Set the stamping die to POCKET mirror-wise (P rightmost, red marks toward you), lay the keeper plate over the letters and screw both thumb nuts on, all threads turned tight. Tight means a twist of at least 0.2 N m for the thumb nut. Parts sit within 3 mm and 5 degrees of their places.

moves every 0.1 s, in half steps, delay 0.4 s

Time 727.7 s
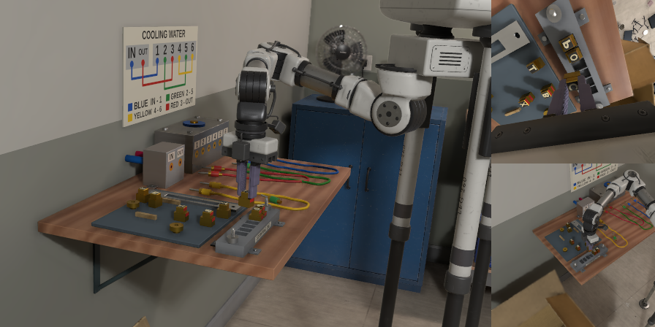C515 R502600549499600500587501451017e514535640

R500522500
R500518500500500500500
R500512500
hold
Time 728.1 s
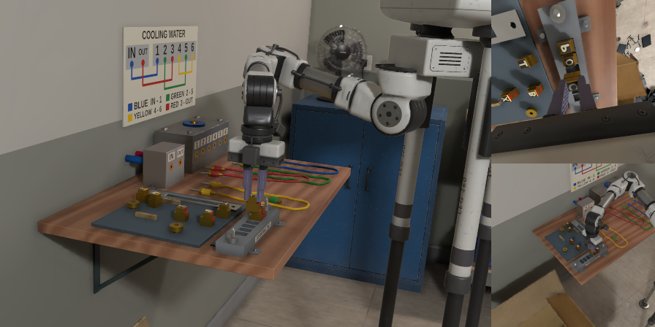C515 R505602548500600500594500467017e513538640

hold
hold
R500502500
R500506502
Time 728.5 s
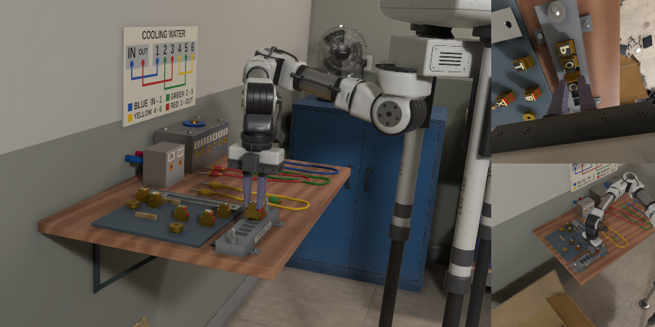C515 R505606548500600500594500467017e513539639

R502510502
R502510502
R502512500
R500512500
R500512500
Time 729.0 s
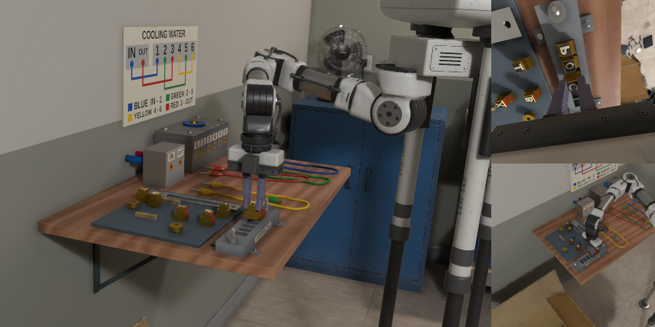C515 R504607548500600500594500467017e513540639

R500510500
R500510500
R500510500
R500508500
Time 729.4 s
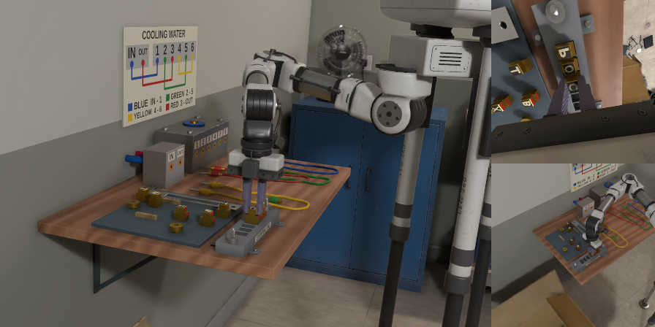C515 R505609548500600500594500467017e512541640

hold
hold
R500502500500500500513
hold
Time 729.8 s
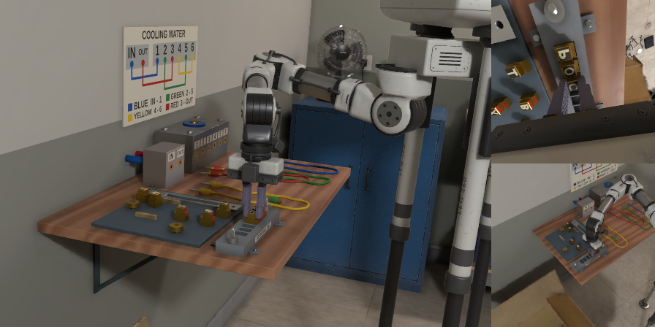C515 R505611548500600500594500467017e512542640

hold
hold
hold
hold
R500496500e500504500
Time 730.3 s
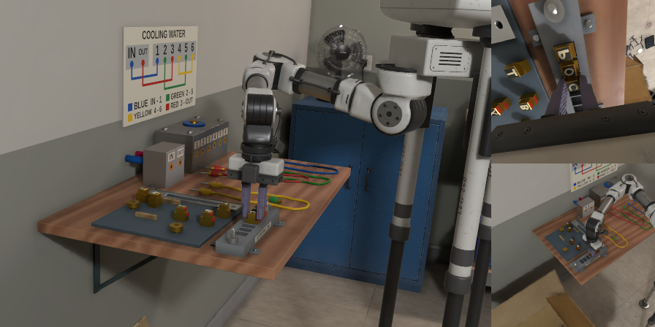C515 R505612548499600500594501467029e512542639

R500488500e500502498
R495480503500500500506
R486470508
R471468515500502500500
R446474529500506500500
R421484543500508500500
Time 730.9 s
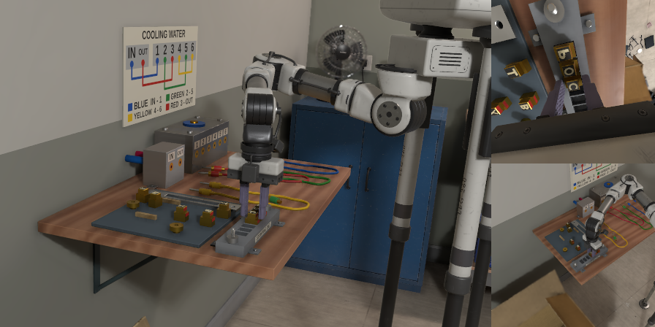C515 R505611548499600500594501467030e512542640

R397494555500508500500
R383500563500508500500
R379502566500510500500
R377500568502510502500
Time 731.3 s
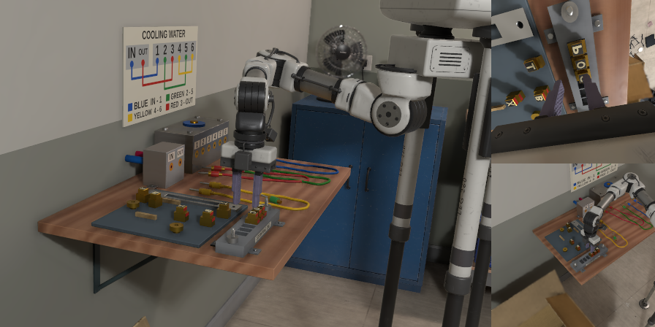C515 R499605552499600500594501465036e514540642

R375500567502510502500
R377500566500510502500
R383502563500510502500
R397502555500508502500
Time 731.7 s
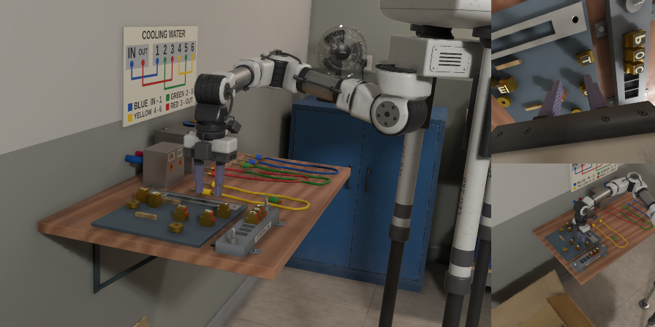C515 R476604563500600500592500460036e517542646

R420504541502506500500
R444506529
R471508513500502502500
R487508504
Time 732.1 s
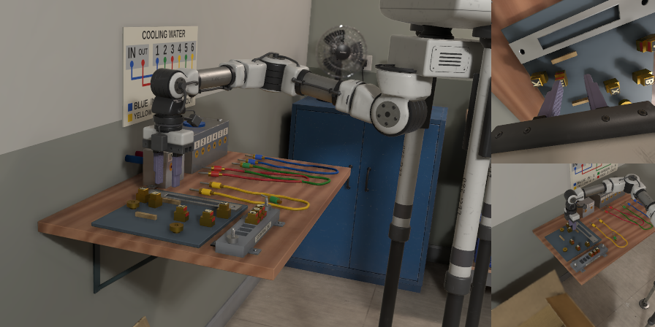C515 R452604577500600500588500453036e515544644

R496506499
R500504500
hold
hold
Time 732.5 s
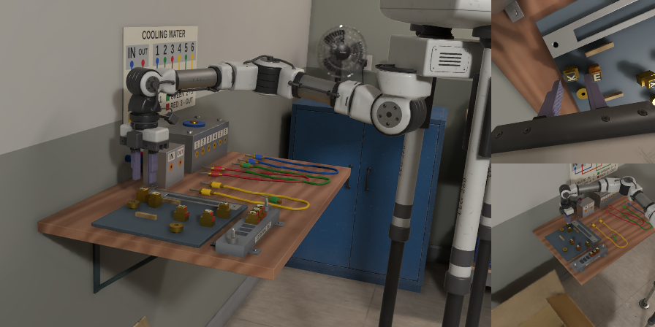C515 R439605583500600500587500450036e512545640

hold
R500512500
R500524500502500500500
R502528500
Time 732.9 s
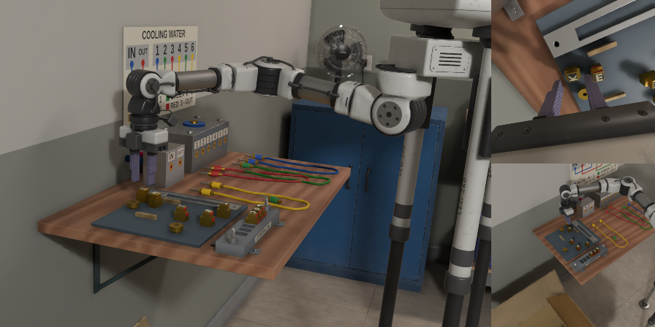C515 R439606584499600500587500450036e512546640

R502522498
R500516500
R500512502500500500477
hold
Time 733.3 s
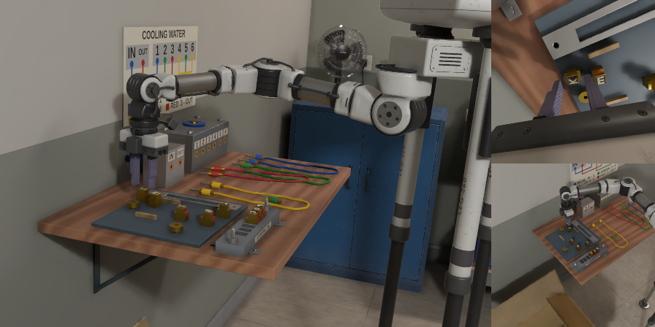C515 R439608584499600500587501450036e512547640

R500502500
hold
hold
hold
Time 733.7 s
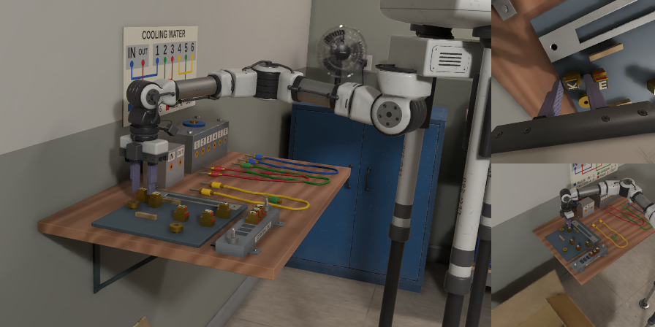C515 R439612584499600501587501450036e512549640

R500498500
R500486500500500500495
R500468500
R500450500
R502442500
R505452497500494500500
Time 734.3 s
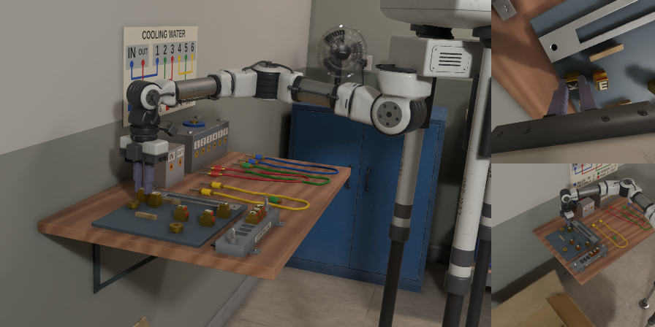C515 R439612584499600501587501450017e512549640

R509468493500486500500
R519484487500472498500
R527494482500458498500
R541498473500438500500
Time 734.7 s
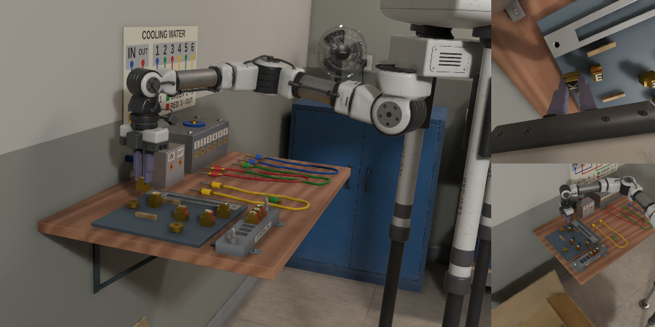C515 R439605584499600501587501450017e512545640

R551500466500424500500
R562500460500408500500
R569500455498398498500
R573500452498390498500
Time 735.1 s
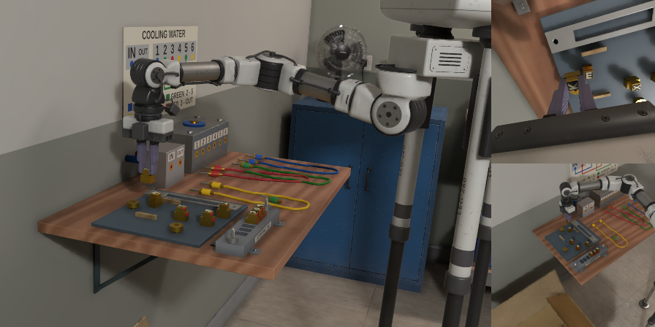C515 R443600581500600501594501467017e513542641

R574498450500388498500
R574500450500386500500
R574500450500386500500
R575500452498388500500
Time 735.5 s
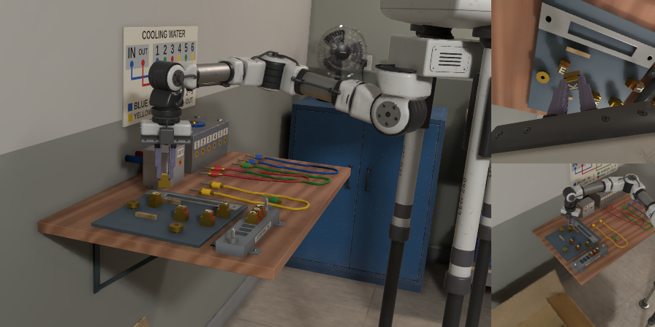C515 R455600574499600501596501528017e515543644

R576498450500388498500
R574498450500386498500
R574498450500386500500
R571500452500390500500
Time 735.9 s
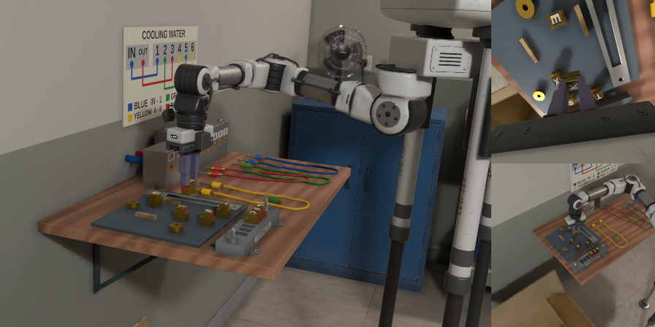C515 R470600564499600501546500589017e515544644

R569500455500396500500
R562500460500408498500
R553500467500420498500
R539500472500438498500
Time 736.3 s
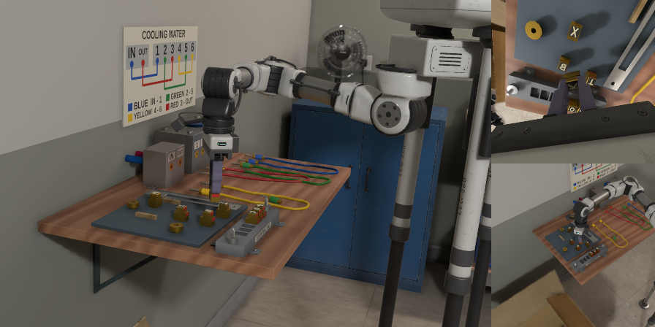C515 R485600554499600500468499595017e513546641

R530500481500454500500
R519506487498472500500
R509514493498484500500
R502520498
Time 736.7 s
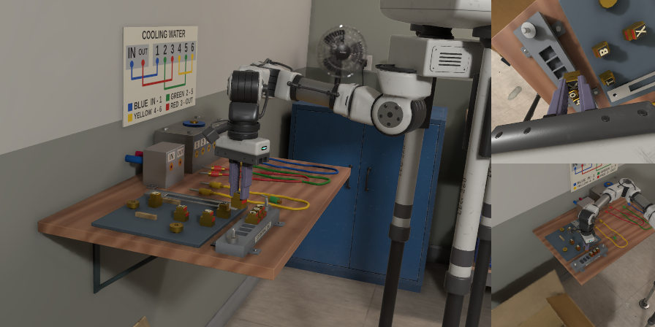C515 R498600545499600500417499555017e509548636

R502524500
R502520500
R500514500
R500508500
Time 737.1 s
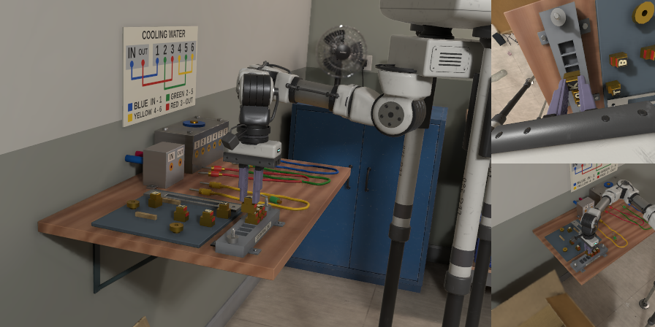C515 R503601542499600500406500534017e508549634

hold
hold
hold
R500500500
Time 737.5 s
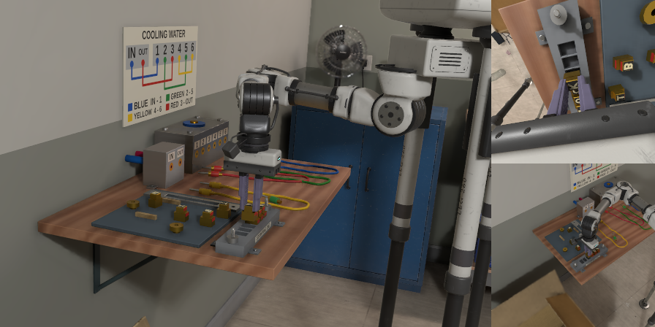C515 R503605542500600500406500533017e508551634

R500504502
R500510502
R500512502
R500512502
R500510500
R500512500
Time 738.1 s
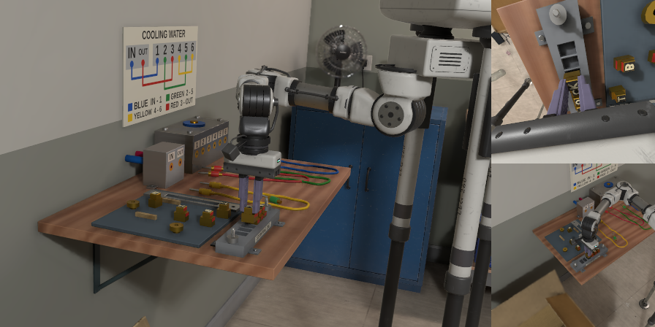C515 R503606542500600500406500533017e508552634

R500512500e499514496
R500514500
R500512500
hold
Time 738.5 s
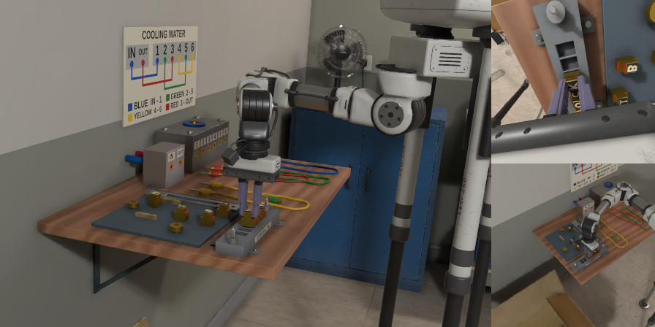C515 R503609543499600500406500533017e508553635

hold
R500502500502500500513
hold
R500502500500500500500
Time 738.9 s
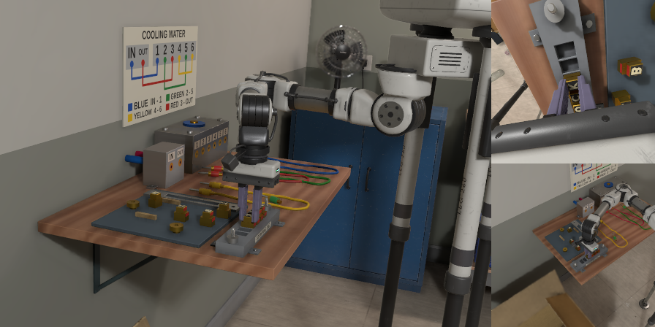C515 R503611543500600500406500533017e508555635

hold
hold
hold
R500498500
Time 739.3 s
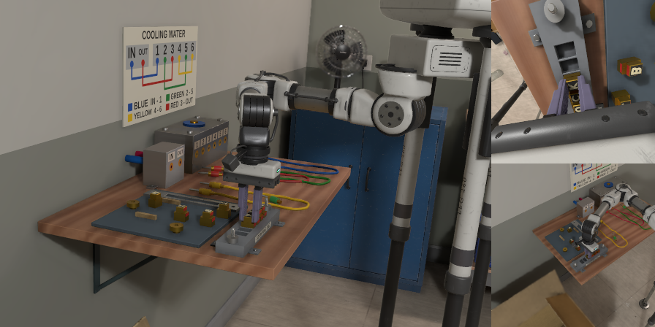C515 R503611543499600500406499533017e508555634

R500490500
R498480502500502500506
R486470508500512500500
R468468519500528500500
R441474536500552500500
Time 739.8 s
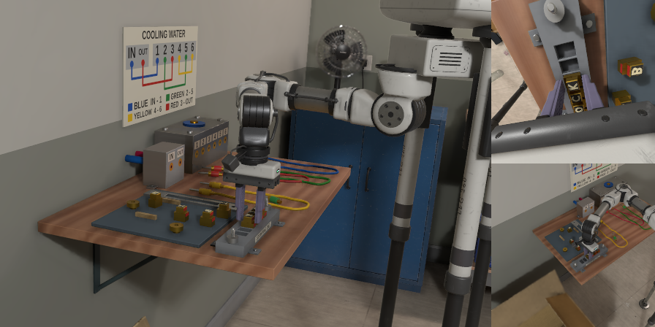C515 R503612543499600500406499533030e508555635

R416484550500576500500
R397494565500594500500
R386498569500602500500
R382500573500606500500
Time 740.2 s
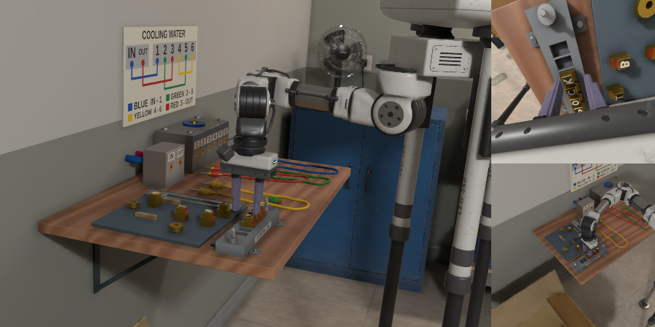C515 R500606544499600500409499541036e509552636

R382500573500606500500
R386500571502604500500
R393502567502596502500e495502493
R411504554502578502500
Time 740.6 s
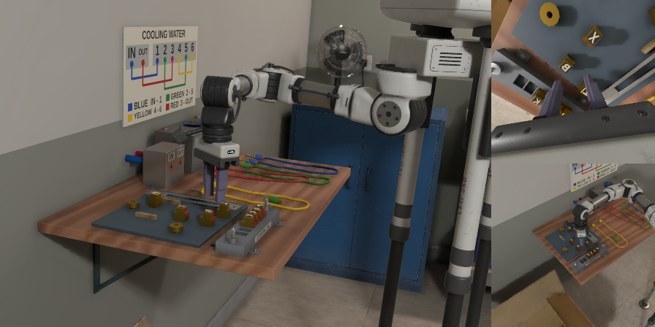C515 R480604556500600500450500586036e513550642

R436506540500558502500
R464508520500532502500
R484508507500514502500
R496508501
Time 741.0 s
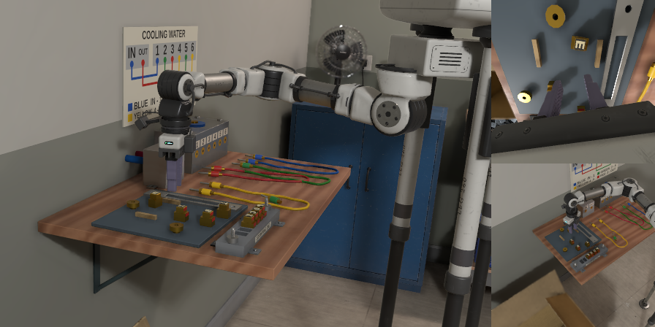C515 R457604571500600501520499598036e513549643

hold
hold
hold
R500512498
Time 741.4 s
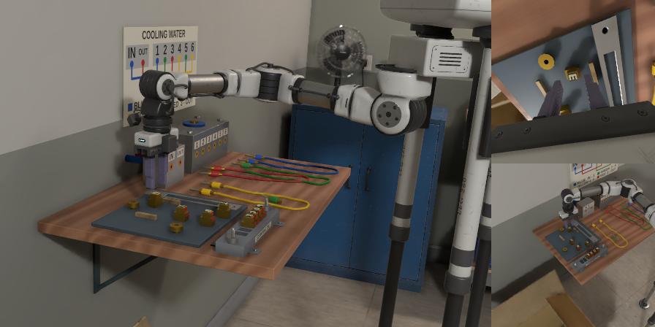C515 R448606576500600500547500588036e512551642

R500524498
R502528498
R500522500
R500516500
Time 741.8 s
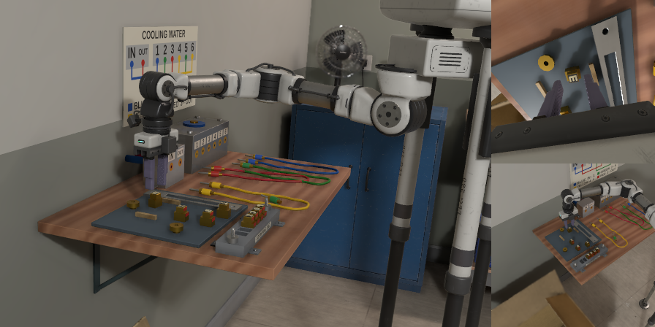C515 R448606576499600500547500588036e512551642

R500512500500500498477
hold
hold
hold
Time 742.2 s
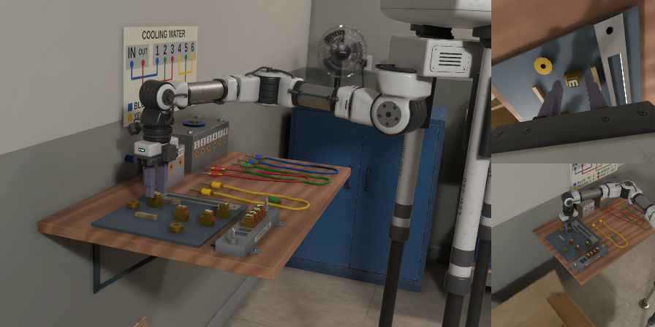C515 R448611576499600500547500588036e512553642

hold
hold
R500498500
R500486500
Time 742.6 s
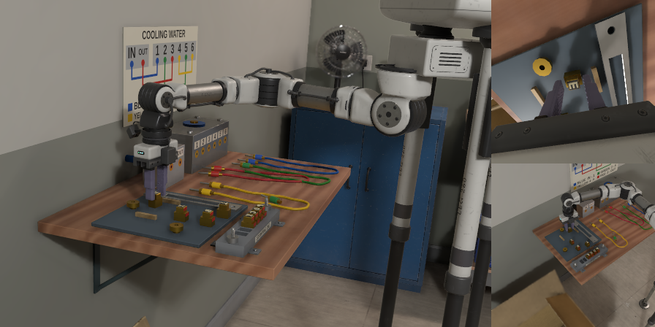C515 R448612576500600500547500588026e512554642

R500470500502500500495
R500452500
R505442497500504502500
R519450485500516500500
R540466470500530500500
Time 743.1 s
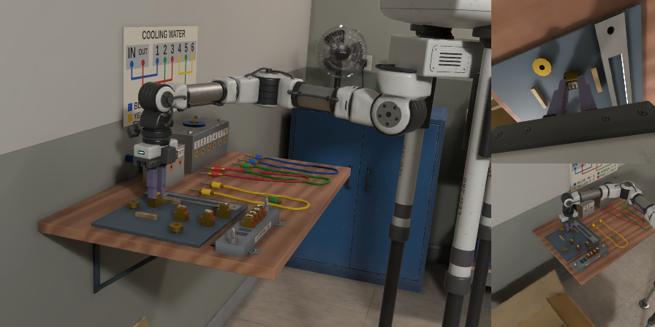C515 R448612576500600500547500588017e512553642

R568484447500552500500
R594494429500572500500
R610500416500584500500
R617500411498590500500e491488482
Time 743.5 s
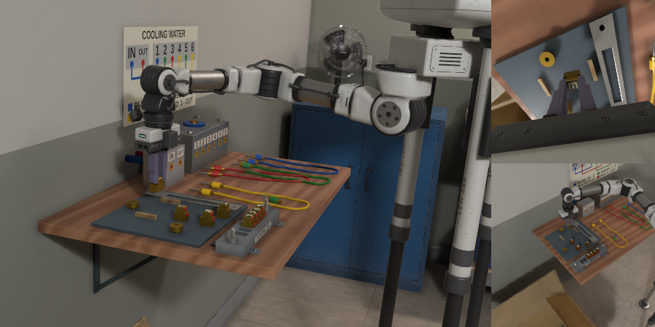C515 R449602575500600501551499586017e513548642

R619500411498592498500e485490471
R617500413498592498500
R608500417500586500500
R596502425500576500500
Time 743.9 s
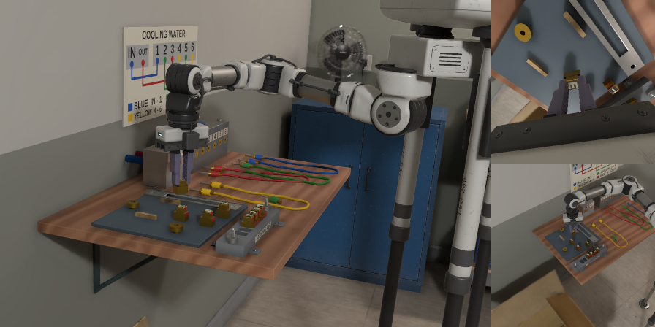C515 R467600562499600501583500555017e513545641

R570508445500556500500
R544514467500536498500
R519520485
R507522495498506500500
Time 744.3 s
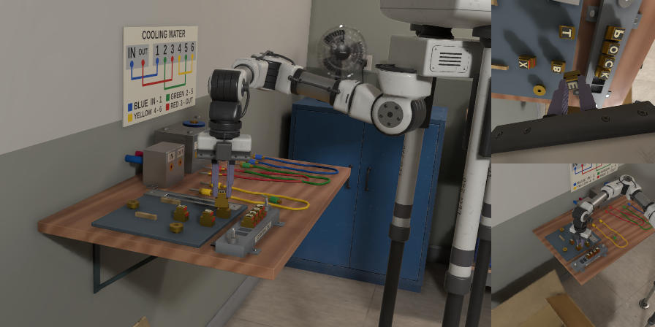C515 R490600545499600500600501495017e510541635

R500520500
R500514500
R500508500
hold
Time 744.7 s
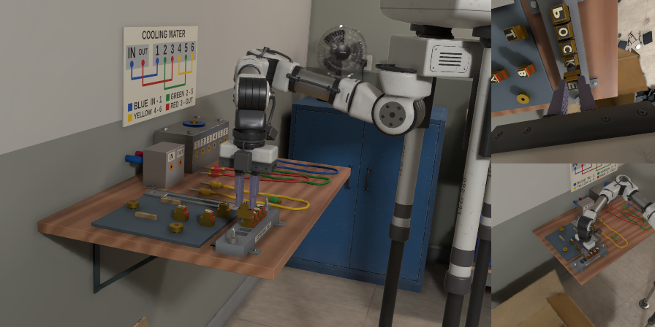C515 R501602537500600501595501468017e507539628

hold
hold
R498502500
R498506500
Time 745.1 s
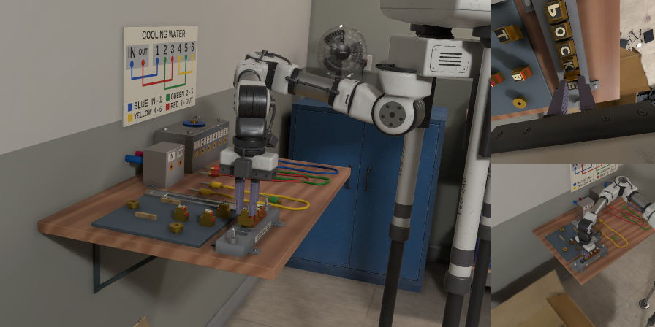C515 R501606536499600500594501467017e507541628

R500510500
R500512502
R500512502
R500510500
R500510500
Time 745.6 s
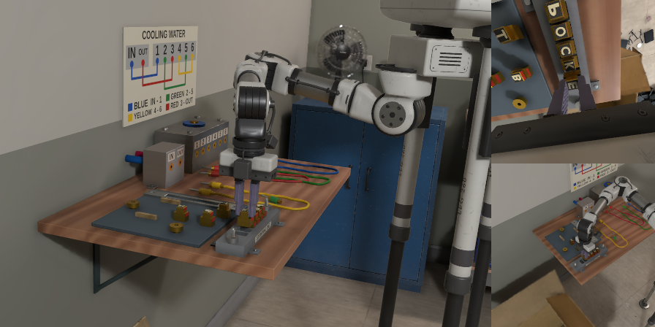C515 R501607536499600500594501467017e507541628

R500512500
R500512500
R500510500
hold
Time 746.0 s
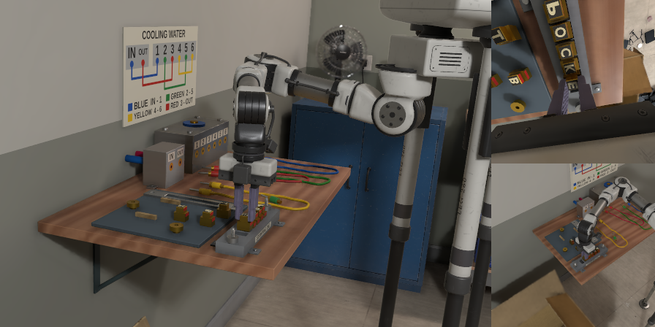C515 R501609537499600500594501467017e506543628

hold
R500500500
hold
hold
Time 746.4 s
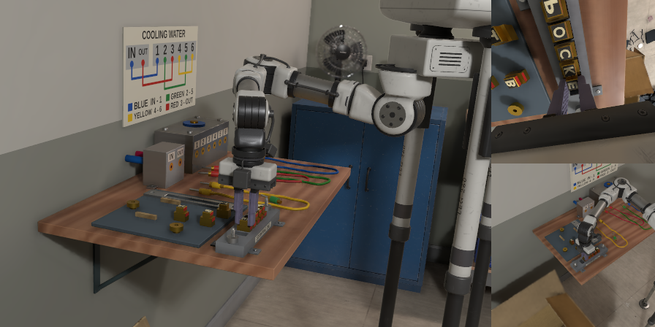C515 R501611537499600500594501467017e506544628

hold
R500500500500500500513
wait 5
R500498500
R500492500
